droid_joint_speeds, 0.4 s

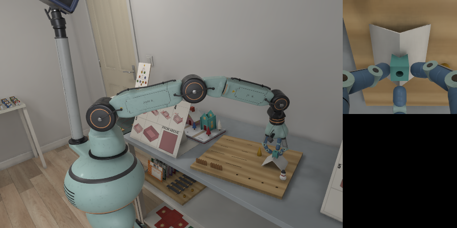R joints 41 70 37 9 66 -115, 548 -459 84, 11 2 -99, 33 94 5, 30, tips 0 -22 146, 20 12 146, -20 11 146. Torso joints 306. Base. Camera -400 -899 701, 59 72 -38, 74 -66 -10

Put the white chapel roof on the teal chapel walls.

[0.00, 0.02, -0.01, 0.00, -0.01, 0.00, 0.90, 0.000, 0.015, -0.004, -0.015, -0.010, -0.008, 0.018, -0.011, -0.008, 0.000, 0.000, 0.000, 0.000]
